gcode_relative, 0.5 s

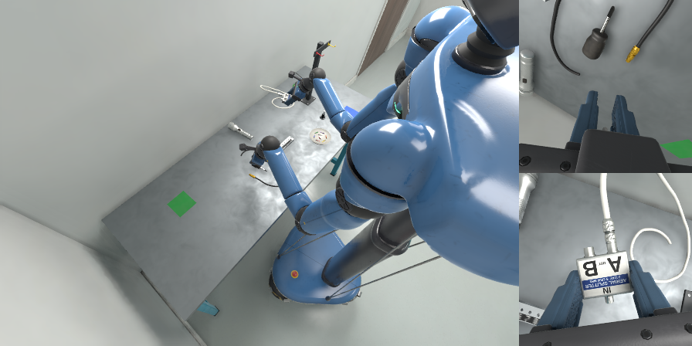R 552 -451 183, 56 1 -83, 30 -94 19, 54. L 507 -35 139, 42 -13 -90, -23 94 -24, 20. Base. Camera 140 523 1074, 28 -46 -84, -85 -53 2

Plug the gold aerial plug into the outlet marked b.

T1 G91 G1 X0.0 Y0.0 Z0.0 A0.0 B0.0 C0.0 S44.2
T2 G91 G1 X-9.7 Y9.1 Z-82.7 A10.5 B8.8 C-10.9 S20.0
